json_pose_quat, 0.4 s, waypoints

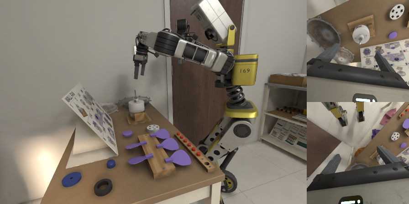R 275 48 343, 0 0 -100, 0 100 0, 110. L 496 214 281, 24 -2 -97, -17 98 -6, 110. Base. Camera 54 1016 371, 39 -88 -28, -92 -39 -6
{"right": {"position": [0.275, 0.048, 0.343], "rotation": [0.000, 0.000, 1.000, 0.000], "gripper": 0.110}, "left": {"position": [0.496, 0.214, 0.281], "rotation": [0.122, -0.087, 0.989, -0.020], "gripper": 0.110}, "base": [0.000, 0.000, 0.000]}

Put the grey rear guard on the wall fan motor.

{"left": {"position": [0.495, 0.211, 0.287], "rotation": [0.075, -0.261, 0.962, 0.019]}}
